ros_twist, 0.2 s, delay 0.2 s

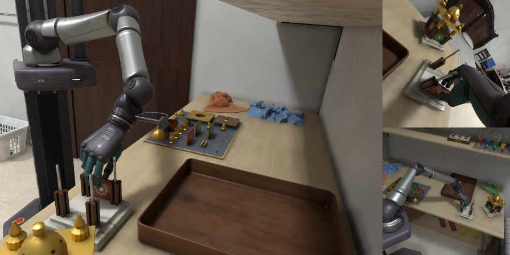R 675 33 93, -11 -17 -98, 57 -82 8, 16, tips 15 31 124, 24 62 125, 6 63 126, -10 40 65, -21 39 59. Camera 1263 -113 472, -77 52 -37, 53 84 8

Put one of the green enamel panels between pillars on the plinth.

twist: {linear: {x: 0.001, y: 0.001, z: 0.149}, angular: {x: 0.00, y: 0.00, z: 0.00}}
gripper: {position: 0.016}
thumb: {thumb_x: 0.000, thumb_y: 0.000, thumb_z: 0.000}
index: {index_x: 0.000, index_y: 0.000, index_z: 0.000}
middle: {middle_x: 0.000, middle_y: 0.000, middle_z: 0.000}
ring: {ring_x: 0.000, ring_y: 0.000, ring_z: 0.000}
little: {little_x: 0.000, little_y: 0.000, little_z: 0.000}
